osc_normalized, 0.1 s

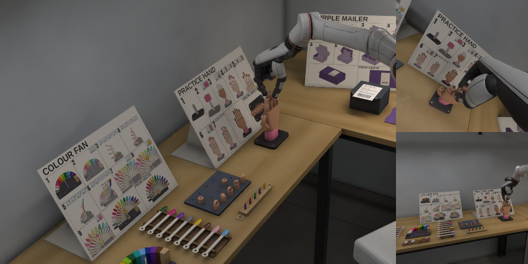R 718 110 199, 1 -1 -100, 90 44 0, 8, tips 22 44 176, 23 84 178, 10 64 89, -15 61 79, -31 60 72. Base. Camera -857 1221 1200, 76 -40 -51, -49 -87 -6

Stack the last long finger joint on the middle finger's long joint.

[-0.016, 0.029, 0.051, 0.000, 0.000, 0.000, 0.69, -0.001, -0.030, 0.000, -0.001, 0.029, -0.001, -0.006, 0.012, 0.019, 0.006, -0.019, 0.019, 0.000, 0.006, 0.013, 0.000, 0.000, 0.000]
